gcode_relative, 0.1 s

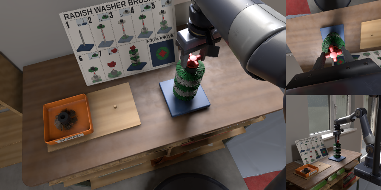R 539 -1 237, 0 0 -100, -27 96 0, 53. Base. Camera 191 171 718, 47 -1 -88, -14 -99 -6

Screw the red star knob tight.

G91 G1 X0.0 Y0.0 Z0.0 A-0.1 B0.2 C-0.1 S39.8
